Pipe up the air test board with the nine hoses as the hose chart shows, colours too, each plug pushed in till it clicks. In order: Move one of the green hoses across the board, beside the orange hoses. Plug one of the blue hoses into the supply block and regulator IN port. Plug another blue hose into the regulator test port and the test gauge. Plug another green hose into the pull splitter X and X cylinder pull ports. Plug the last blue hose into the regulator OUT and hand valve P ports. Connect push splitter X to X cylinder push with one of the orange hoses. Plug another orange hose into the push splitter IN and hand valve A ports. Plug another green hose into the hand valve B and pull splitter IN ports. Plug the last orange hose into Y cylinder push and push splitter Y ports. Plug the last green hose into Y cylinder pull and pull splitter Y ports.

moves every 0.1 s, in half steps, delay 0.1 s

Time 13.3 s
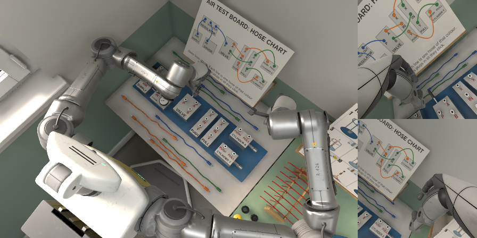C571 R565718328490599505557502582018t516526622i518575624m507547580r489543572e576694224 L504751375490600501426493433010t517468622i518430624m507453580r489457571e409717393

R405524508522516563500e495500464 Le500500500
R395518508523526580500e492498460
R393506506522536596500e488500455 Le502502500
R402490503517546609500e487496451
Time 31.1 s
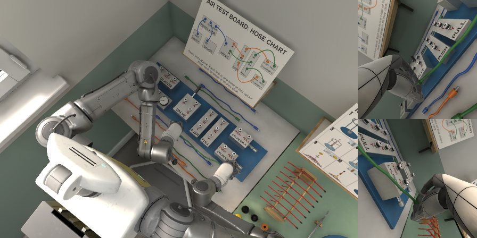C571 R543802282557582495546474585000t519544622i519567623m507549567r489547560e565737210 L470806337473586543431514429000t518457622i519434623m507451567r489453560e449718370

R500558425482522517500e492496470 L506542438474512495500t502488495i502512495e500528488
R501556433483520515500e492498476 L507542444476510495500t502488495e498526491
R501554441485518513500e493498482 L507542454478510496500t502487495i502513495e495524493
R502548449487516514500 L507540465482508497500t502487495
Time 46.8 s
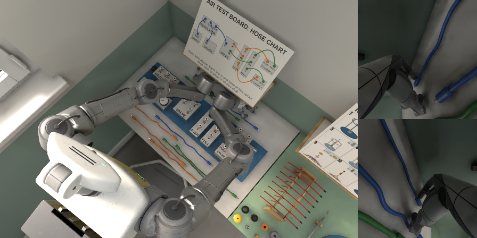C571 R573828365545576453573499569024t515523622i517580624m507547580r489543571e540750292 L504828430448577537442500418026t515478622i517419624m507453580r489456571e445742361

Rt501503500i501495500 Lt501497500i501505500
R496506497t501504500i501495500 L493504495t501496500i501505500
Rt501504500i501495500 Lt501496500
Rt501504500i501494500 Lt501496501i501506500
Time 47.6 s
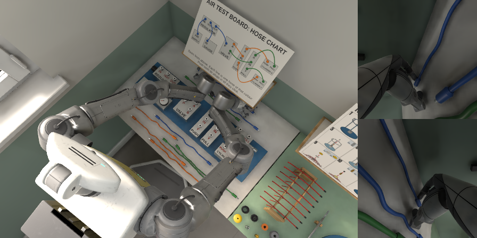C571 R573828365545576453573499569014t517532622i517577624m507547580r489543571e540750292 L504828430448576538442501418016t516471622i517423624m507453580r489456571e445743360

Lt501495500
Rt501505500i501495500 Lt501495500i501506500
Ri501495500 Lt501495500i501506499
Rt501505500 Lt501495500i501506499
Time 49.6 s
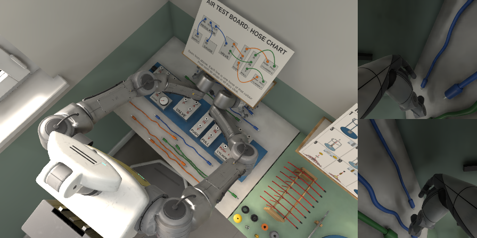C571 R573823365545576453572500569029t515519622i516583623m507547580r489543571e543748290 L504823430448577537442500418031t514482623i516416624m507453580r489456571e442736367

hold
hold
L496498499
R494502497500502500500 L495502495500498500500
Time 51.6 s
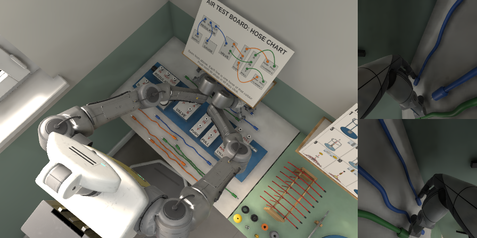C571 R571828364541576449578500563029t514519622i517581623m507547580r489543571e538751293 L503828427445576533449500414029t515480623i516418624m507453580r489456571e447744357

Ri501495500 L495504495
Rt500501500i500495500
Ri500495500 Li501505500
Ri501495500 Lt499504500i501506500
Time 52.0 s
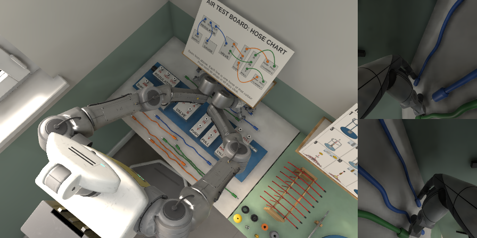C571 R571828364541576449578500563026t514519622i517576624m507547580r489543571e537751293 L503828427445576533450501414025t515477623i516419624m507453580r489456571e448745354

Rt500501500i501495500
Ri501495500 Li501506499
Ri501494500 Li501506499
Lt500501500i501506499
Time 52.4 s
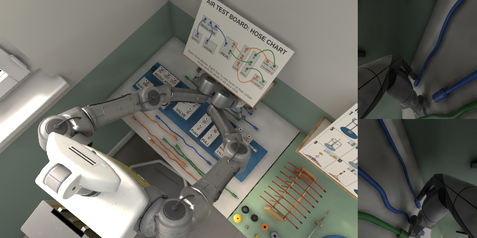C571 R571828364541576450578500563026t514517622i517573624m507547580r489543571e537751293 L504828428445576533449501414028t514481623i517421624m507453580r489456571e448745354

Ri501494500
Ri501494499 Li501505500
Ri501494499 Li501505500
Ri501494499 Li501505500
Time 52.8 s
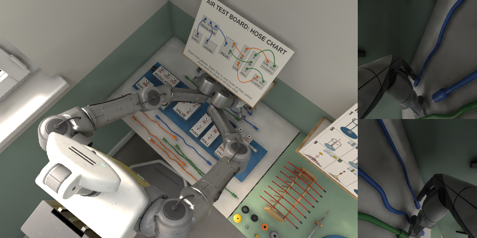C571 R571828364541576450578499563025t514517622i518570624m507547580r489543571e537751293 L504828428445576533449501414028t514482623i517422624m507453580r489456571e448745354

R494508497500500502500i501494500 Li501506500
hold
Ri501494500
Ri501493499 Li501506499
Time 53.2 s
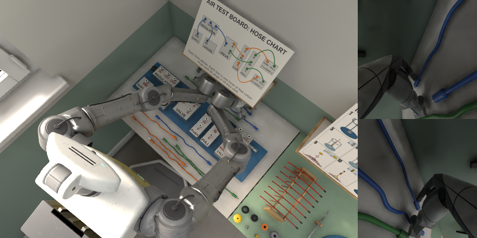C571 R571828364541576450578499563023t514518622i518568625m507547580r489543571e537751293 L504828428445576533449501414027t514482623i517424624m507453580r489456571e448745354

Ri501493499 Li501506499
Rt502509500i500502499 Lt501497499i500497499
R495506495t501507500i498514498 L491502492t500500501i499490500
R495504495t501503500i498520498e499496504 L491498492t500501501i499488501
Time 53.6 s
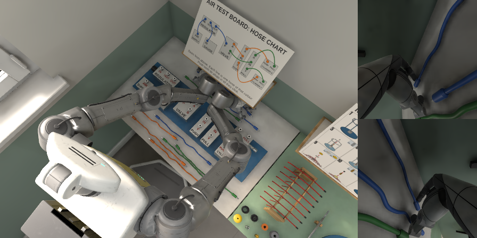C571 R571828364541576450578499563021t515520622i518568624m507547580r489543571e537751293 L503828427445576533449501414026t515480622i517424623m507453580r489456571e448745354

R498500498t500501500 L494494497i499490501
R500498500t500499500i500504500 Li500494500
R498498498i500498501 L494494499i500497500
Ri500497501
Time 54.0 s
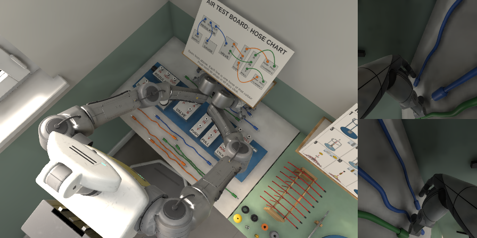C571 R571828364540576449578501563030t515520622i516585623m507547580r489543571e538750293 L503828427444577533449500414033t514482623i516413624m507453580r489456571e447744357

R496490497i500498500 L494486497i500502501
R498480498t500499501i500499500 L495478495i500504501
R498470500 L494466497i500504500e491466535
R498464498t500499500 L493462497e493462535
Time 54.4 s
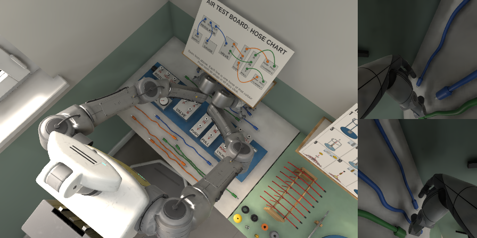C571 R571826364541576450578500563028t515520622i516582623m507547580r489543571e540749292 L503826427445577533449500414032t514482623i516415625m507453580r489456571e445741361

R498472500 L494468499
hold
R498496498
R498498498
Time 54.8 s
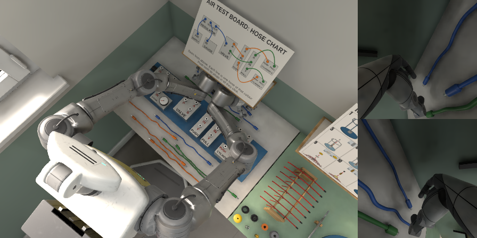C571 R571822364541576450578500563029t515519622i516582623m507547580r489543571e542747291 L503821427445577533449500414031t514482623i516416624m507453580r489456571e444734367

hold
hold
hold
R498498500500498500500t500502500i500497500 L498498502500506500500t500499499i500503499
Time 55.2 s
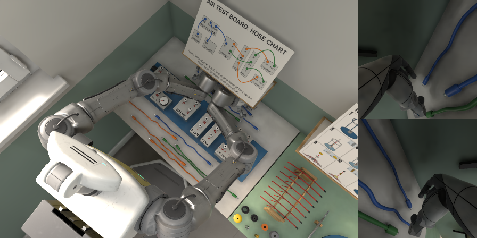C571 R571822364541576450578500563029t515519622i516582623m507547580r489543571e542747291 L503821427444577532449500414031t514482623i516416624m507453580r489456571e444735367

R500498500502494500500t501506500i501494500 L499498504500514498500t501495499i501507499
R502498500502492500500t501509500i501491500 L499498506500518498500t501492499i501509500
R500498500502490502500t502510500i501495500 L499498506500522500500t501490499i501510500
R500498500502490502500t501504500i501495500 L499498506500520500500t501493500i500505500
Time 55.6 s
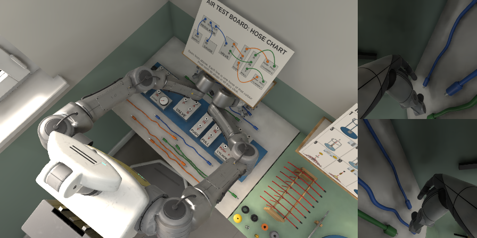C571 R571822364542577452575500566018t516526622i517575624m507547580r489543571e543747290 L504821428448577538441500419021t515476622i517424624m507453580r489456571e441733370

R502498500502492500500t501504500i501496500 L501498506500518498500t500498500i500504500
R502498500502494500500t500502499i500496499 L501498506498516498500t500497500i500502500
R500498500502494500500t500501500i500499500 L499500504498514500500i501504499
Rt500502500i500498500 Lt500499500i500501500
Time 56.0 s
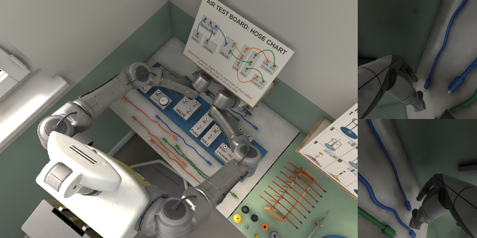C571 R572822365544578455571500570011t517531622i518570623m507547580r489543571e545746288 L505821430454577544431500428013t516471622i518429624m507453580r489456571e437731374

Rt500507499i501493498m500500498r500500498 Lt500499500i500501500
Rt500501500i500498500m500501500r500501500 Li500499500
Rt500498501i500502501m500500501r500500501
Rr500500501
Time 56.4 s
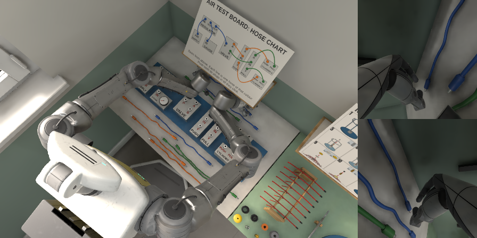C571 R572822365545578456570500571007t517534622i518567623m507547579r489544571e546746288 L505822430454577545430500429011t516469622i518430623m507453580r489456571e437731375

Rt500498500
hold
R498508500 L498508498
R498518500 L500518498
R496526499 L500524498
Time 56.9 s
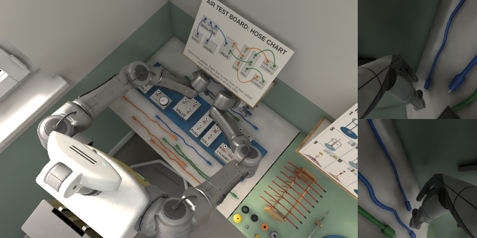C571 R572822365545578456570500571011t517532622i518570624m507547580r489544571e545747288 L505822430454577545430500429011t516469622i518430623m507453580r489456571e437732375

R498524498500500500500 L498524498
R498518498 L496520497
R498512500 L496514497
R498506500500500500500
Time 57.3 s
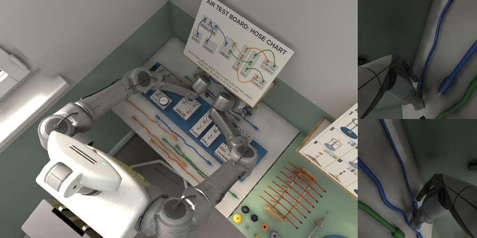C571 R572828365545578456571500571011t517531622i518570624m507547580r489544571e543749289 L505827430454577544430500429011t516469622i518430623m507453580r489456571e438737371

hold
Li500501501
hold
Rt500501500i500499500 Lt500499500
Rt500504500i500496500 L496502499t501495500i501504500
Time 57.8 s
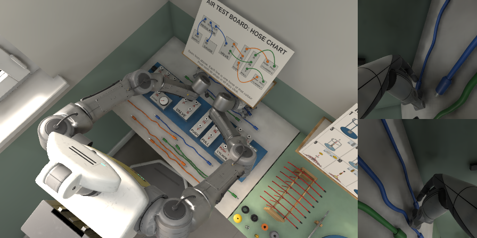C571 R572828365545578456571500571010t517531622i518570623m507547580r489544571e542750289 L505828430455577545430500429011t516469622i518430624m507453580r489456571e439738370

R496504497t501504500 L496504499i501505500
R496506497t501504500 Lt501495500
Rt501504500i501495500 L494506497t501495500i501505500
Rt501504500 Li501505500
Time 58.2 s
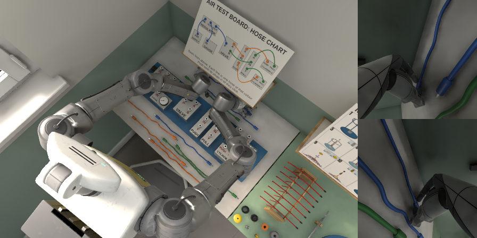C571 R572828365545578456571499571006t517536622i518569623m507547580r489544571e542750289 L505828430455577545430500429005t517464622i518432624m507453580r489456571e439738370

Rt501504500 Lt501495500i501505500
Rt501504500i501494500 Lt501496500i501505500
Rt501504501 Lt500501500i500503500
Rt501504500 Lt500496498i501506497m500500499
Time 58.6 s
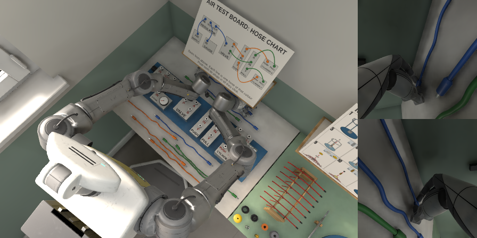C571 R572828365545578456571499571001t518540622i518568624m507547580r489544571e542750289 L505828430455577545430501429000t518460623i518433624m507453580r489456571e439738369

Rt500502499i501496498 Lt501491496i502511495m500500497r500500497
Rt501507497i502491496m500500497r500500498 Lt501486495i503514494m500500496
Rt501512495i503486493r500500497 Lt501487495i502512495r500500497
Rt501513495i502486494m500500496r500500497 Lt501487495m500500497r500500497
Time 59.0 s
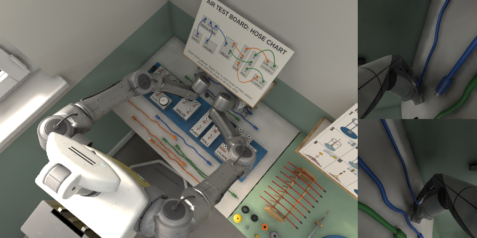C571 R572828365545578456571499571000t518542622i519566623m507547578r489544570e542750289 L505828430455577545430500429000t518459622i519436623m507453577r489456568e439738369

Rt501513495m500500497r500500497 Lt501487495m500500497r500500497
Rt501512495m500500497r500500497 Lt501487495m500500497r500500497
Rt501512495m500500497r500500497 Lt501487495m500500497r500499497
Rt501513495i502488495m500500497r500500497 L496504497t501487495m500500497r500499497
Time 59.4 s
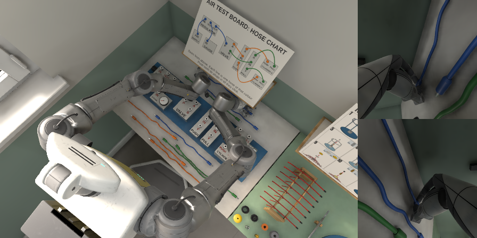C571 R572828365545578456571500571000t518542622i519565623m507547575r489544567e542750289 L505828430455577545430500429000t518459622i519436623m507453573r489456565e439738369

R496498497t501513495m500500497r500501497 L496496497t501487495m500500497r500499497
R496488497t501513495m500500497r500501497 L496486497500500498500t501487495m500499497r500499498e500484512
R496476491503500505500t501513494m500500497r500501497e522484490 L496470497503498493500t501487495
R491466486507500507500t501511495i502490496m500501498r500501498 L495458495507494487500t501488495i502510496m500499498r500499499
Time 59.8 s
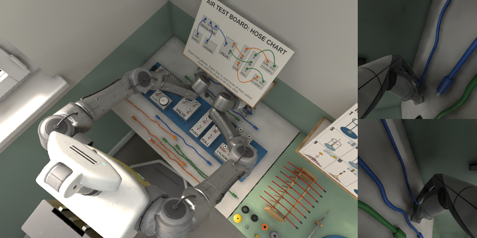C571 R572827365544578456570500571000t518542622i519565623m507547570r489545562e543750289 L505827430455577545430501429000t518459622i519436623m507453569r489455561e438737371

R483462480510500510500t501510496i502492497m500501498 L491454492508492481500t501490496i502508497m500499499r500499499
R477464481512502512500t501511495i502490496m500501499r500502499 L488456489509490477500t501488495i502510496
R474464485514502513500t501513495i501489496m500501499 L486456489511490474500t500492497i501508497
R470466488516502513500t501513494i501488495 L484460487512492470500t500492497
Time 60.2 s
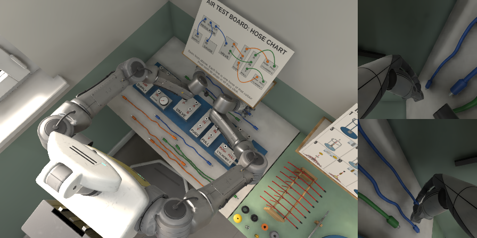C571 R568820362538585462571500571000t518542622i519565623m507548568r489546560e550746282 L504818429464580547435515425000t519453620i520441621m507451568r489454560e433730378

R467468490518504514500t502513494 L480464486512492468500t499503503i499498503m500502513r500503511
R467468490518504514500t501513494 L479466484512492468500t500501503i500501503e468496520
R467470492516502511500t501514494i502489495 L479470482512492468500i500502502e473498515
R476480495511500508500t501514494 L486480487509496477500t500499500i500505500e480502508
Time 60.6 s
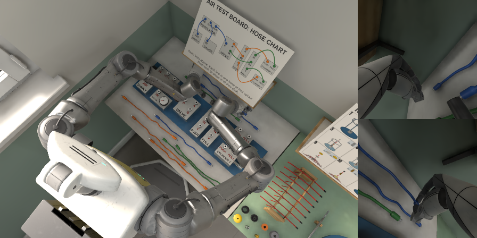C571 R561814360529592473572498569000t518542622i519565623m507549568r489547560e555745274 L501811426480582553445536424000t519455623i519440624m507454579r489457570e425727384

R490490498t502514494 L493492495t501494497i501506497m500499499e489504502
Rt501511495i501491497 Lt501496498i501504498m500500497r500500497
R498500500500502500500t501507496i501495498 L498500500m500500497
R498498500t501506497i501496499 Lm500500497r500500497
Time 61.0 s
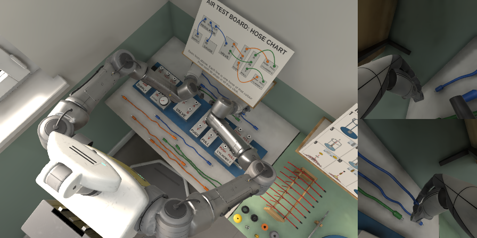C571 R559813360526593476572497569000t518542622i518565623m507549568r489547560e556745272 L501809425485582555449541425000t519454622i520442624m507453578r489457569e422727386

Lm500500497r500499498
Li500503498r500499498
L500500500499502504500t500499499i500501499
L501506504496504509500t499507500i499494500m499500502r500500502
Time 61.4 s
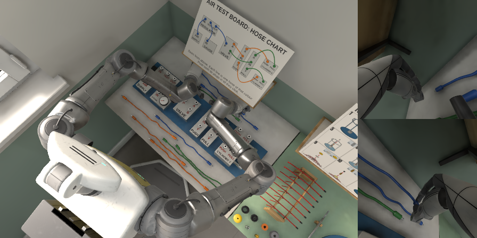C571 R559813360526593476573497569000t518542622i519566624m507549568r489547560e556745272 L500809425485582555449541425000t519454622i519442624m507453575r489456566e422727386

L504514509493504515500t497516500i498486500r500501504
L506518511492506521500t497517500i498485500m500499504r500501505
L508522512491508525500m500500502
L508524514490510529500m500500502r500500501
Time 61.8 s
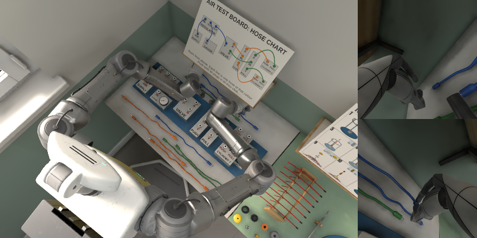C571 R559813360526593476573497569000t518542622i519566624m507549568r489547560e556745272 L501812427478582552443533425010t517468622i518430624m507453577r489457570e424727385

L508524514488510528500m500500502
L508522512489508526500
L506520509491508523500
L504516509492506519500t500499500i500501500
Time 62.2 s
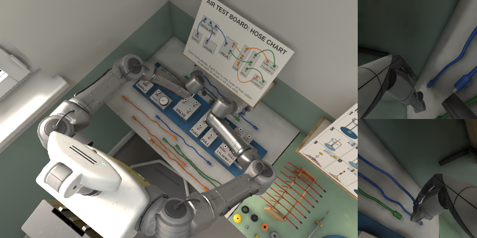C571 R559813360526593476572497569000t518542622i519566624m507549568r489547560e556745272 L503818430463580547432512427018t516473622i517426624m507453580r489457571e430727381

L502514509493506517500
L501512506495504513500
L499506504498502510500
L500500500499502504500e514504489
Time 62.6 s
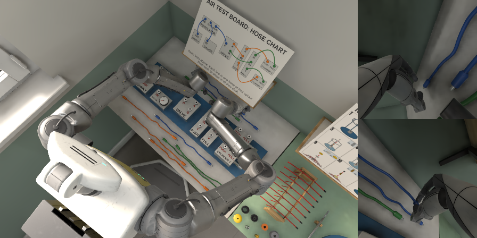C571 R559813360526593476572497569000t518542622i519566624m507549568r489547560e556745272 L503821432456577545429501430016t516472622i517426624m507453580r489457571e435730377

hold
hold
hold
L494510501
L493520503500502500500
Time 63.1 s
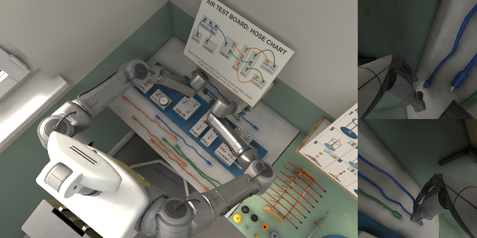C571 R559813360526593476572497569000t518542622i519566624m507549568r489547560e556745272 L504821432455577546428500430016t516472622i517426624m507453580r489457571e436729376

L495526503
L498524502500502498500
L496520499500502498500
L496514499
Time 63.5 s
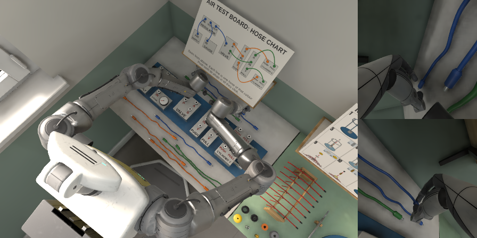C571 R559813360526593476573497569000t518542622i519566624m507549568r489547560e556745272 L503827432456577546428500431016t516472622i517426624m507453580r489457571e436734374

hold
hold
hold
L496504497t500498500i500502500
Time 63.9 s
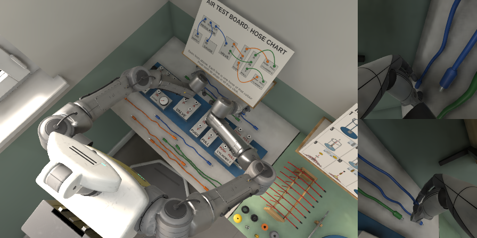C571 R559813360526593476573497569000t518542622i519566624m507549568r489547560e556745272 L503828433456577547428501431016t516472622i517427624m507453580r489457571e436736373

Lt501495500i501505500
L497504495
L497506495t501495500i501505500
Lt501495500i501506500
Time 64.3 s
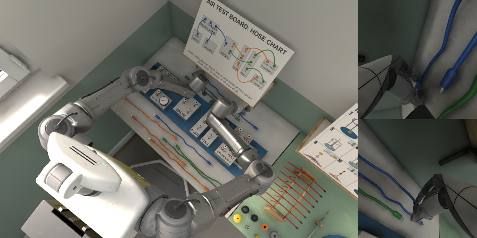C571 R559813360526593476573497569000t518542622i519566624m507549568r489547560e556746272 L503828433457577547428501431011t517468622i518428624m507453580r489457571e436736373

Lt501495500
Lt501495500i501506500
Lt501495500i501506499
Lt501495500i501507499
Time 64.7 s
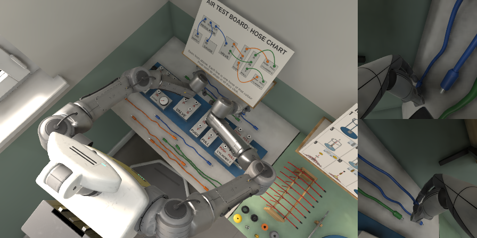C571 R559813360526593476573497569000t518542622i519566624m507549568r489547560e556746272 L504828433457577547428501431004t518462622i518430625m507453580r489457571e437736372

Lt501495500
Lt501495500i501506499
Lt500497499i501504498
Lt501493497i502509496m500500497r500500497
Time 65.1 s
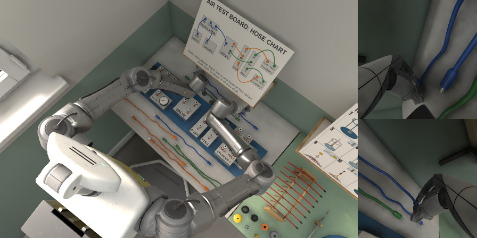C571 R559813360526593476572497569000t518542622i519566624m507549568r489547560e556746272 L504828433457577547427501431000t518458623i518433624m507453580r489457571e437736372

Lt501488495i502513494
Lt501487495i502514494m500500496r500500497
Lt501488495m500500497r500500497
Lt501488495m500500497r500500497
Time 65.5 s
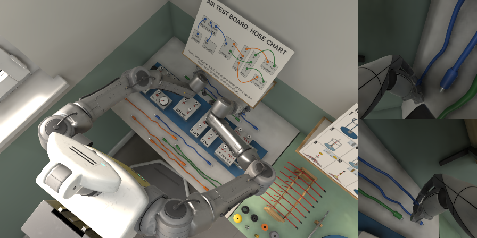C571 R559813360526593476572497569000t518542622i519566624m507549568r489547560e556746272 L503828433456577547427501431000t518458622i518434623m507453576r489457568e437736372

Lt501488495m500500497r500500497
Lt501488495m500500497r500499497
L495498495t501488495m500500497r500499497
L495486495t501488495m500500497r500499497
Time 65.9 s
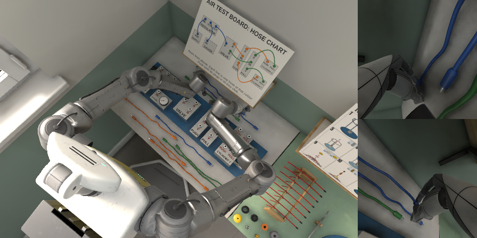C571 R559813360526593476572497569000t518542622i519566624m507549568r489547560e556746272 L503828433456577547427501431000t518458621i518434623m507453573r489456564e437736372

R493492497503498505500 L496468497503498496500t501488495m500500497
R487486495508494510500 L494454499506494491500t501492497i502508496m500500497r500499498e491466523
R480484496513492515500 L489450494509492485500t500493498i501507497m500499498
R474484499517492518500 L483452491512490482500t501491497i502508496r500498499
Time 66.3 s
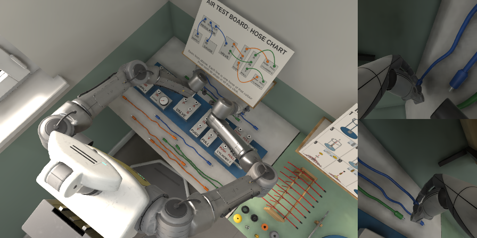C571 R558812360524595479571498570000t518542622i519566624m507549568r489547560e557745270 L503823433458577547429504430000t518458622i518434623m507453569r489455561e435731377

R468484506519490520500 L482456490515488476500t501490496i502510496m500499499
R467486510519490520500 L478462488515488474500t501489495i502511495
R465486512518490522500t502508497i500494498 L476466485516488472500t501488495i502512494
R465486512518490522500t502507497i500495498 L474470485514488472500t501488495e475496515
